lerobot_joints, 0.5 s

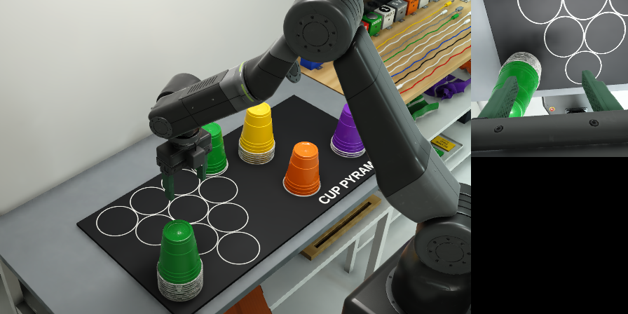R joints -25 44 82 0 54 26, 567 167 220, 1 0 -100, 0 -100 0, 79. Torso joints 533. Base. Camera -198 806 1143, 53 -55 -65, -70 -71 2
{"j1.pos": -25.4, "j2.pos": 44.4, "j3.pos": 81.6, "j4.pos": -0.4, "j5.pos": 53.7, "j6.pos": 25.6, "grip.pos": 72, "t1.pos": 533.0, "forward.pos": 0.0, "left.pos": 0.0, "turn_left.pos": 0.0}

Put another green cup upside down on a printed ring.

{"j1.pos": -35.5, "j2.pos": 42.5, "j3.pos": 86.1, "j4.pos": -0.1, "j5.pos": 51.3, "j6.pos": 35.5, "grip.pos": 72, "t1.pos": 533.0, "forward.pos": 0.0, "left.pos": 0.0, "turn_left.pos": 0.0}
